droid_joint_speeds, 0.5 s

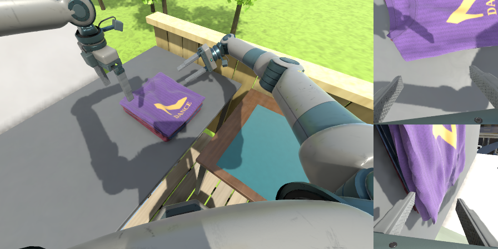R joints 73 26 -77 38 139 -81 -5, 769 -138 931, -8 88 -47, -4 47 88, 79. L joints 105 33 -101 102 102 -85 18, 599 150 1033, 0 0 -100, -75 -66 0, 128. Torso joints 705. Base. Head -12 55. Camera 124 -15 1419, 56 -12 -82, -21 -98 0

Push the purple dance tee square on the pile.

[-0.02, 0.01, 0.01, 0.06, -0.01, 0.07, 0.01, 0.38, 0.00, 0.00, 0.00, 0.00, 0.00, 0.00, 0.00, 0.00, 0.000, 0.000, 0.000, 0.000, 0.00, 0.00]
